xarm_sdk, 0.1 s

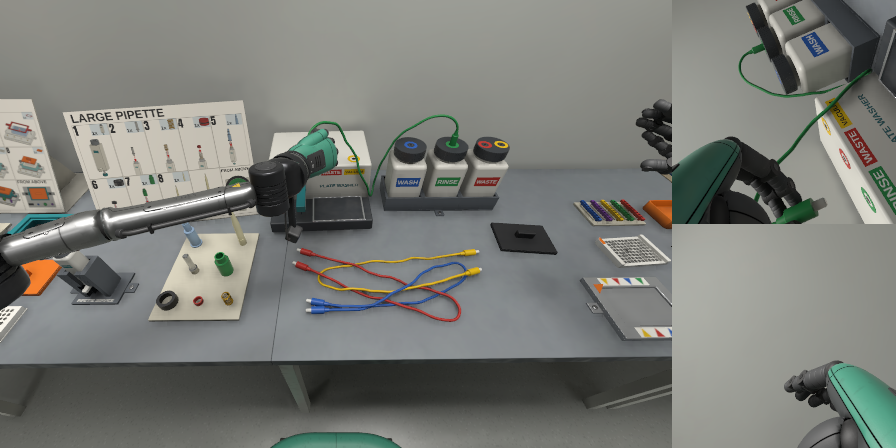R 469 -454 365, 50 86 8, 82 -50 29, 96, tips 15 -12 123, 21 106 124, 4 106 125, -13 107 122, -28 104 102. L 628 58 240, 90 32 -29, -34 94 -4, 8, tips 15 -35 125, 24 -58 126, 6 -57 125, -10 -43 56, -22 -42 51. Base. Head 0 43. Camera 109 0 566, 68 0 -73, 0 -100 0
right.set_servo_cartesian([469.5, -453.8, 364.6, 74.6, -72.7, 164.7])
right.set_gripper_position(850)
right.move_thumb(15.0, -12.1, 123.1)
right.move_index(21.1, 105.7, 124.2)
right.move_middle(4.0, 106.3, 125.3)
right.move_ring(-12.5, 106.7, 121.6)
right.move_little(-28.1, 104.4, 102.2)
left.set_servo_cartesian([627.7, 57.8, 240.3, -172.8, 72.8, -153.1])
left.set_gripper_position(67)
left.move_thumb(14.8, -34.6, 124.6)
left.move_index(24.1, -57.7, 125.9)
left.move_middle(6.1, -56.7, 125.4)
left.move_ring(-10.4, -43.1, 55.5)
left.move_little(-22.1, -41.6, 50.6)
base.move(0.0, 0.0, 0.0)
head.move(0.1, 43.3)

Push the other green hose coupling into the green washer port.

right.set_servo_cartesian([469.6, -453.8, 363.9, 74.5, -72.8, 164.8])
left.set_servo_cartesian([678.7, 71.0, 249.1, -174.1, 79.6, -156.2])
left.set_gripper_position(0)
left.move_thumb(17.8, -59.9, 115.0)
left.move_index(21.3, -44.0, 120.8)
left.move_middle(5.3, -45.3, 119.9)
left.move_ring(-10.6, -43.4, 55.4)
left.move_little(-21.5, -41.2, 50.8)
base.move(0.0, -0.1, 0.0)
